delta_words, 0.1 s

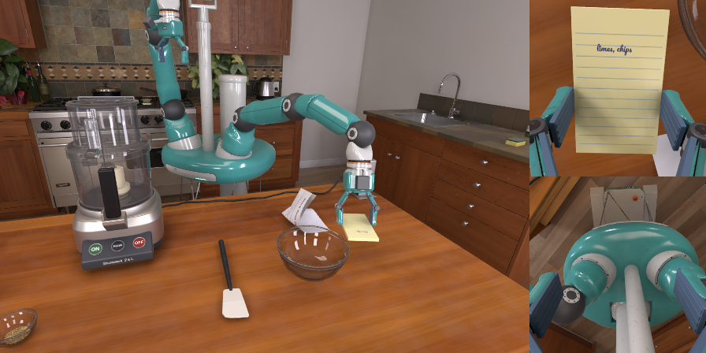R -322 41 1152, 0 100 0, -90 0 44, 96. L 258 413 723, 0 95 -30, -100 0 3, 75. Camera 493, 1 37 93, 100 -3 0

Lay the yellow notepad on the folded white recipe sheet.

R near 1 L left 8 up 34 away 7 ccw 1 close 6
